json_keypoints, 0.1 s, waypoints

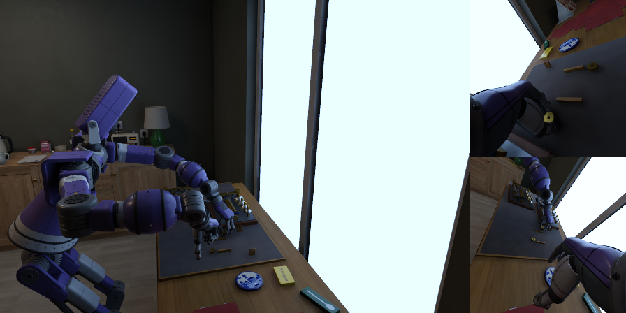R 471 -430 206, 0 0 -100, 54 84 0, 47, tips 15 4 124, 15 89 126, 7 43 74, -10 40 66. L 632 -39 28, 0 0 -100, -63 78 0, 18, tips 16 -30 125, 23 -64 125, 6 -63 125, -10 -41 61. Base. Camera 341 -1270 748, 26 93 -27, 96 -27 0
{"right": {"points": [470.5, -429.8, 325.5, 452.7, -458.5, 205.6, 489.1, -401.9, 205.5], "thumb": [15.0, 4.0, 124.3], "index": [15.1, 89.3, 125.6], "middle": [6.5, 43.3, 74.1], "ring": [-9.9, 40.2, 65.7]}, "left": {"points": [631.3, -39.2, 147.8, 619.8, -24.4, 27.8, 643.7, -54.2, 27.9], "thumb": [15.6, -30.4, 124.6], "index": [23.3, -64.0, 125.5], "middle": [5.9, -63.1, 125.3], "ring": [-9.7, -40.6, 60.8]}, "base": [0.0, 0.0, 0.000]}

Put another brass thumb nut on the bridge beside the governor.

{"right": {"points": [470.3, -429.4, 325.8, 452.7, -457.7, 205.8, 488.6, -401.9, 205.7], "thumb": [14.9, 4.6, 124.2], "index": [15.2, 89.5, 125.6], "middle": [6.6, 43.3, 74.2], "ring": [-10.0, 40.6, 64.8]}, "left": {"points": [631.2, -39.3, 147.8, 624.5, -30.1, 27.7, 639.0, -48.4, 27.8], "thumb": [16.5, -41.2, 121.4], "index": [22.9, -60.1, 124.5], "middle": [5.9, -57.3, 123.2], "ring": [-9.7, -40.6, 58.7]}, "base": [-0.2, -0.3, 0.000]}
